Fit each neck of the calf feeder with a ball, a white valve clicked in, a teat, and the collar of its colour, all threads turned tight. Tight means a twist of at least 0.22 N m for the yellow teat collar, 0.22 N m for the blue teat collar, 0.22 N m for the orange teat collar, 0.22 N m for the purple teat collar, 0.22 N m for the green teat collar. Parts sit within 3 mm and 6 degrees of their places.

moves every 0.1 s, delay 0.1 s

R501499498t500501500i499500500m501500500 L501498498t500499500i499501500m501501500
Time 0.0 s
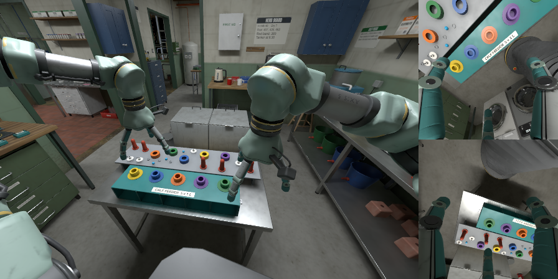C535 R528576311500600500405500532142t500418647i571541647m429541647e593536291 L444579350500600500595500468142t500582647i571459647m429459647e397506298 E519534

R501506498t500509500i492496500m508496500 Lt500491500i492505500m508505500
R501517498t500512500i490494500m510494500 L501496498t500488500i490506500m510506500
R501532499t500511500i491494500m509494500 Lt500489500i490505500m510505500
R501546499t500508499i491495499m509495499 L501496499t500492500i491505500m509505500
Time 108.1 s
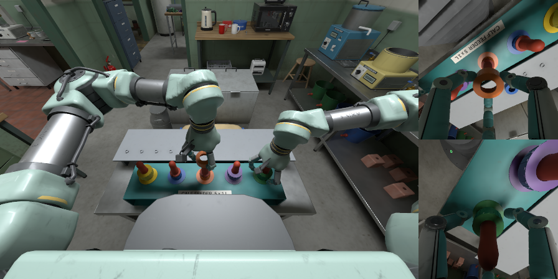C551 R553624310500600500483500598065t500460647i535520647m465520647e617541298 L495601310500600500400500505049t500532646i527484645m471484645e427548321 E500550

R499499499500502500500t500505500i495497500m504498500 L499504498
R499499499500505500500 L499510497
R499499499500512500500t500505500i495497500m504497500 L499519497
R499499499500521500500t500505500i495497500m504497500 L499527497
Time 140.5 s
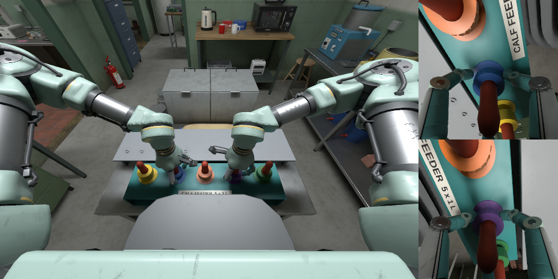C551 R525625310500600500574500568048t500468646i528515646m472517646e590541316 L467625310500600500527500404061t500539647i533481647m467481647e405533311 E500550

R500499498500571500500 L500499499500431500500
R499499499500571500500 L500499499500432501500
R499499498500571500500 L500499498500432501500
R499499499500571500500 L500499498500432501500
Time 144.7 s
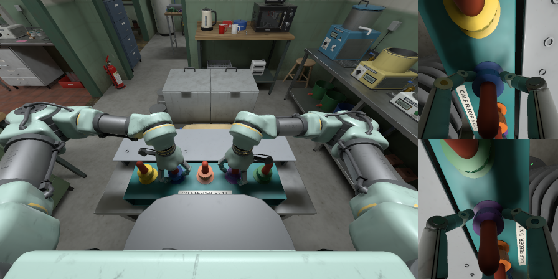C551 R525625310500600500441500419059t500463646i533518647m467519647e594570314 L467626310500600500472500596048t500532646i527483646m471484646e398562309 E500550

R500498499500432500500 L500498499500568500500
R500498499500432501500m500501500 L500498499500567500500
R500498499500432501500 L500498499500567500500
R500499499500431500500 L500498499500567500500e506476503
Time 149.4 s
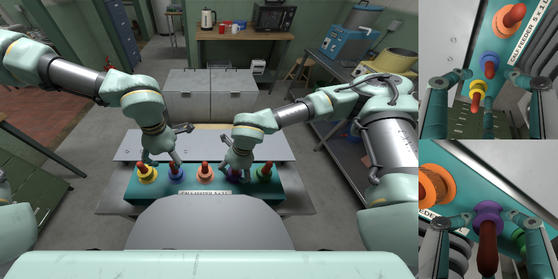C551 R525626310500600500600500497048t500468646i528516646m472517646e592548316 L464602310500600500585500447065t500540647i535480647m465480646e399519302 E500550

R500498499500567500500 L463497499500430500500e466510476
R500498499500567500500 L463499499500430500500e467510475
R500498499500567500500 L463499499500430501500
R500498499500567500500 L464501498500430501500
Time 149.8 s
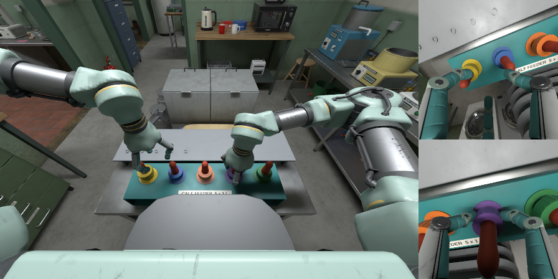C551 R525626310500600500575500434048t500468646i527516646m472517646e594556315 L454601310500600500599500517065t500540647i535480647m465480646e387522294 E500550

R500498499500567500500 L465503498500430500500
R500498499500567500500 L472512499500430500500
R500498499500567500500 L481521499500429500500e485522491
R500498499500568500500 L490529499500429501500
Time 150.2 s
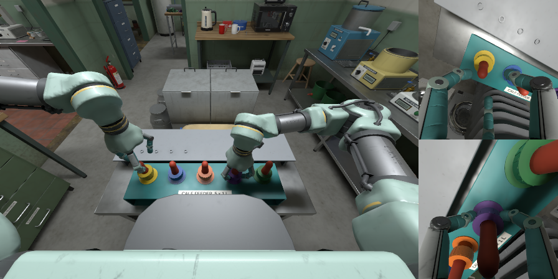C551 R525626310500600500497500400048t500468646i528515646m472517646e595564314 L441602310500600500546500589065t500540647i535480647m465480646e376528285 E500550

R500498499500568500500 L497533499500430501500
R500498499500568500500m520483490 L500535499500430500500
R500498499500567500500i476491491 L501535499500430500500
R501498499500562500500 L500531498500429500500
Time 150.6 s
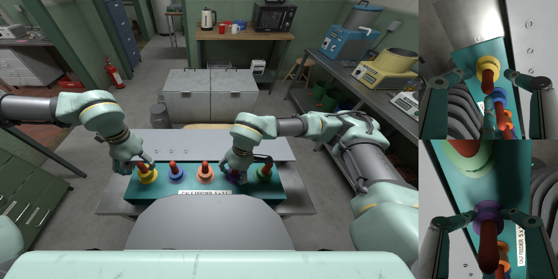C551 R525626310500600500427500431048t500468646i530513646m474519646e594572313 L438613310500600500466500594065t500540647i535480647m465480646e374537286 E500550

R501498498500555500500i474494490m517481490 L501525498500431500500e501526505
R501498498500537500500 L501517498500438500500
R501498498500521500500i472497490m515479491 L501510498501449500500
Ri471499490m514478491 L501504499501467500500
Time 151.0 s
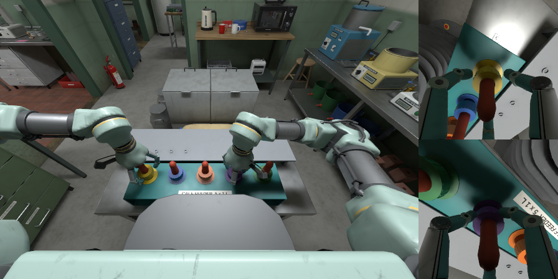C551 R525626310500600500401500487048t500468646i532510646m476520646e594578312 L438623310500600499409500541065t500540647i535480647m465480646e374547287 E500550

Ri470501490m512476491
Ri469502490m512475491 L500499499
hold
Ri469504489m512474490
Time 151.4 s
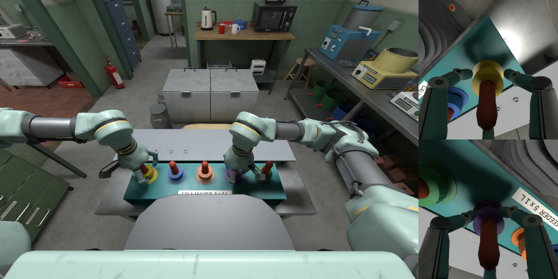C551 R525626310500600500400500493049t500468646i532510646m477520646e593579312 L438624310500600500401500514065t500540647i535480647m465480646e374549287 E500550

R500498498m512473490
Rt500509497i485497496m507486496
R500498498500504500500t500501500i501500500m501500500
R500498499500505500500t500499500i502501500m500501500
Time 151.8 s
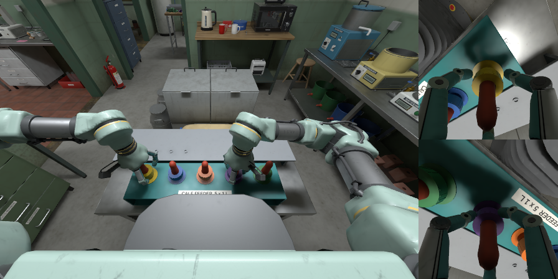C551 R525626310500600500400500493049t500467646i531509646m475521646e593579312 L438624310500600500401500514065t500540647i535480647m465480646e373549287 E500550

R500499499500506500500t500498500i503503500m498501500
R500497499500497500500t500497499i503503500m497500499 L501499499
R501493499500482501500t500494500i504505501m492501500
R501485499500463501500t500494500i502506500m492500500
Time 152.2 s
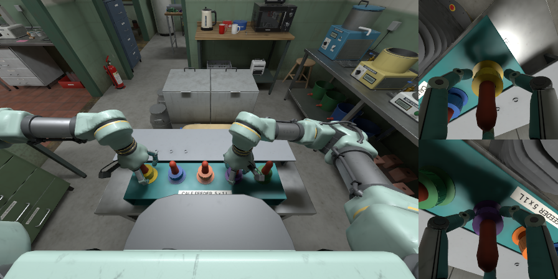C551 R525625310500600500400500494056t500464646i535512646m473522646e593579312 L438624310500600500401500514065t500540647i535480647m465480646e374549287 E500550

R501478499500446500500t500497500i500506500m494499500
R501471499500435500500i499505500m497498500
R500465499500430500500m498498500
R501461499500429500500
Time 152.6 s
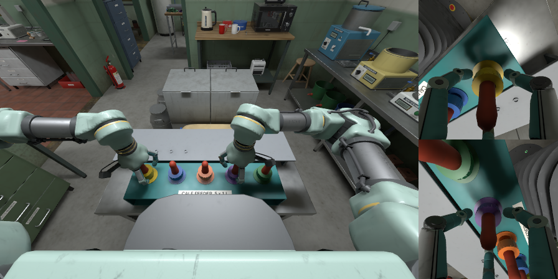C551 R525619310500600500416500446064t500459646i535518646m466522646e594569314 L438624310500600500401500514065t500540647i535480647m465480646e374549287 E500550

R500459499500429500500i500501500
R496462498500429500500
R488467498500429500500
R478476498500428500500
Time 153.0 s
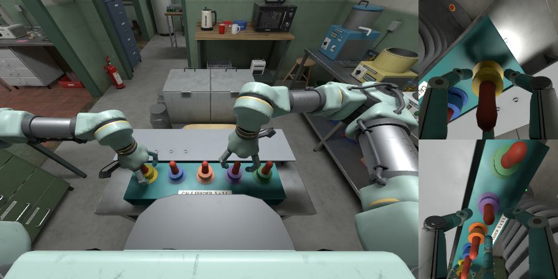C551 R524605310500600500494500400065t500460646i535520647m465520646e594552316 L438624310500600500401500514065t500540647i535480647m465480646e374549287 E500550

R469485499500428500500
R463493499500428500500
R461497499500428500500
R461499498500429500500
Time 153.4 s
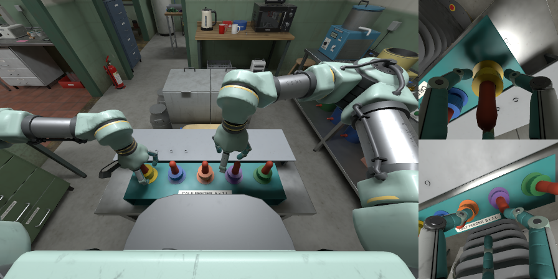C551 R513600310500600500571500429065t500460646i535520647m465520646e584541319 L438624310500600500401500514065t500540647i535480647m465480646e374549287 E500550

R461500498500429501500
R464505498500429501500
R470512499500428501500
R479522499500428500500
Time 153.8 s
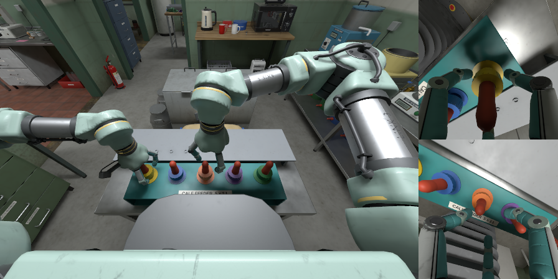C551 R502601310500600500600500494065t500460646i535520647m465520646e571535321 L439624310500600500401500514065t500540647i535480647m465480646e374549287 E500550

R489530499500428500500e484509504
R497536499500428501500
R501539499500428501500
R502537499500428501500
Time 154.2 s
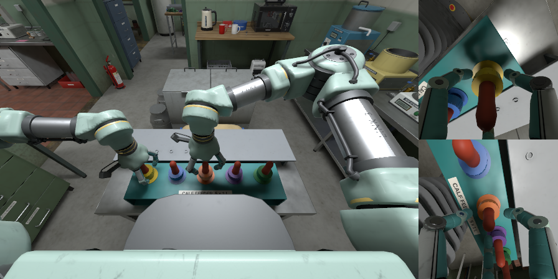C551 R496610310500600500571500571065t500460646i535520647m465520646e564537322 L439624310500600500401500514065t500540647i535480647m465480646e374549287 E500550

R501531498500428500500
R501523499500434500500
R501515499500443500500
R501508499500458501500
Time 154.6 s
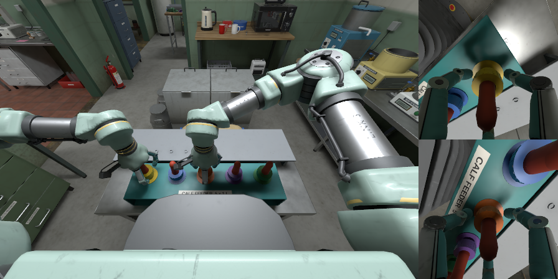C551 R496622310500600500495500600065t500460646i535520647m465520646e560539323 L439624310500600500401500514065t500540647i535480647m465480646e374549287 E500550

R501503499500476501500
hold
hold
hold
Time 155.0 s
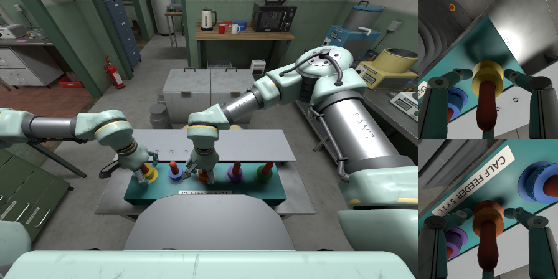C551 R496624310500600500459500591065t500460646i535520647m465520646e560538323 L439624310500600500401500514065t500540647i535480647m465480646e374549287 E500550

hold
hold
hold
R502499498
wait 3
R501499500500502500500t500504500i496498500m503498500 L501499499500502500500t500496500i496502500m504502500
R500499500500505500500m504498500 L501499499500505500500t500495500i496503500
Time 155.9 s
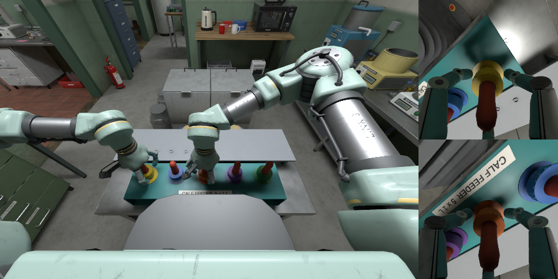C551 R496624310500600500459500591065t500460646i535520647m465520646e560538323 L439624310500600500401500514064t500540647i535480647m465480646e374549287 E500550

R500499500500512500500t500505500i495498500m504498500 L501499499500512500500t500495500i496503500m504502500
R500499499501521500500t500504500i496498500m504498500 L501498499500521500500t500495500i496503500m504502500
R501499499501538500500t500504500i496498500m504498500 L501498499500537501500t500495500i496502500m504502500
R501499499500554500500t500504500i496497500m504498500 L501498499500551501500t500495500i499501500m504502500e504489504
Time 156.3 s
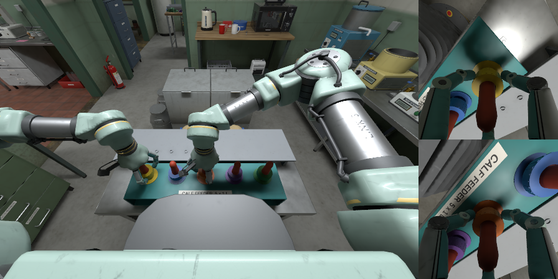C551 R496624310500600500471500596055t500465646i530518647m469518646e560539323 L439624310500600500403500525054t500534647i530483647m469482646e374549287 E500550

R501499499500565500500t500501500i499499500m500499500 L501499499500560500500t500498499i496503499m504502499
R501499499500569500500t500506498i490495497m508494497 L501499499500564500500t500491497i488508496m512507496e504485503
R501499499500570500500t500513496i482491493m516489494 L501499499500565500500t500485495i480513492m520511492
R501499499500570500500t500518494i476488490m521486491e506526501 L501499499500566500500t500482493i478514490m523512490
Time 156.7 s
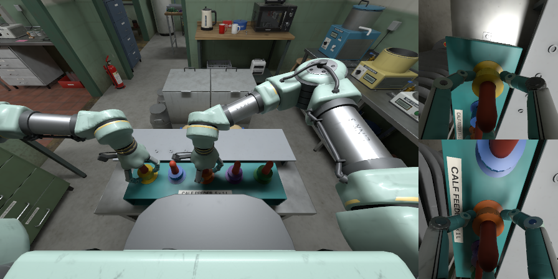C551 R496624310500600500546500589050t500467646i529516647m471517646e562543323 L439624310500600500445500584050t500532646i528483647m470484646e375545288 E500550

R501499498500571500500i478488490 L501499499500566500500
R501499498500571500500 L501498499500566500500t500483494e506485504
R501499498500571500500m520488491 L500498498500566500500t500484494
R501499498500571500500 L500498498500566500500
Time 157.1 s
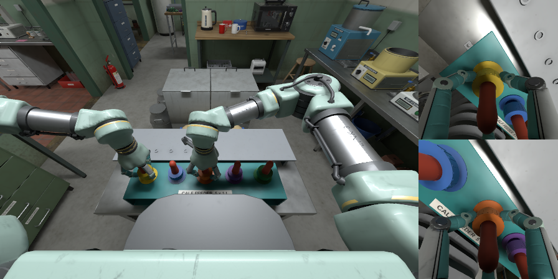C551 R496624310500600500597500526048t500468646i528516646m472517646e564552324 L439624310500600500519500598048t500531646i528484646m471484646e376540289 E500550

R501499498500571500500 L500498498501566500500e502495501
R501499498500570500500 L500498498500566500500
R500499498500570499500 L500498498500566500500e501502501
R500499498500570499500 L500498499500566500500
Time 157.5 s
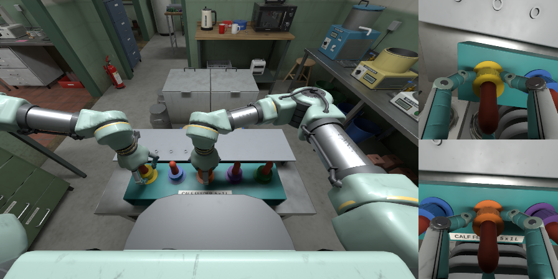C551 R496624310499600500589500455048t500468646i528516646m472517646e565560323 L439624310500600500576500565048t500532646i527484646m470484646e377537289 E500550

R500499499500571499500e500529496 L500498499500565500500e499503500
R500499499500571500500 L500498499500565500500
R501499499500571500500 L500498499500566500500e499504500
R501499499500571500500 L500498499500566500500
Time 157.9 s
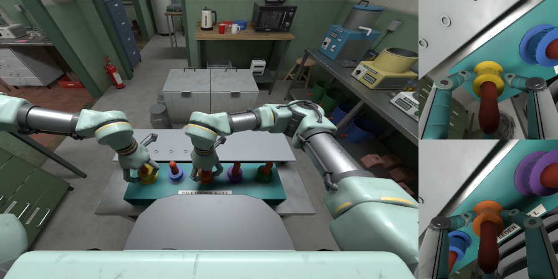C551 R496625310500600500518500402048t500468646i528516646m473517646e565569322 L439625310500600500599500485048t500532646i528485646m471485646e377537290 E500550

R500499499500570500500e498519496 L500498499500566500500e499502501
R500499498500570500500e499511497 L500498499501566500500
R500499499500570500500e499504499 L500498499501566500500i479511491m522510491e501499501
R500499499500570500500e500500500 L500498499500566500500e500501501
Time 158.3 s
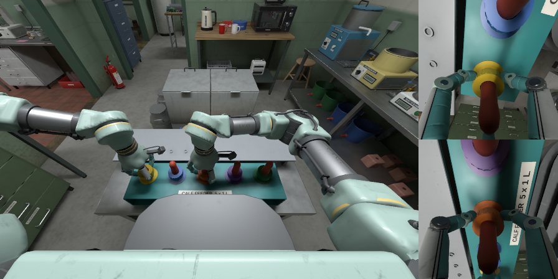C551 R496625310500600500440500420048t500468646i528516646m472517646e564576321 L439625310500600500560500420048t500532646i528485646m471485646e377538290 E500550

R500499499500565500500e500501500 L500498499500566500500
R500499499500557500500 L500498500500565500500e499503500
R500499499500538500500 L500498500501560500500
R501499499500520500500 L500498500501552500500
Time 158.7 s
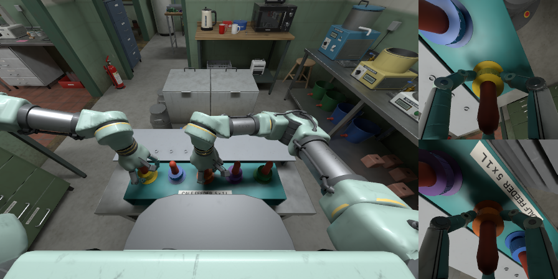C551 R496625310500600500403500474048t500468646i528516646m472517646e564577321 L439625310500600500497500400048t500532646i528485646m471484646e377537290 E500550

L500498500500535500500
L500498500500519501500
hold
hold
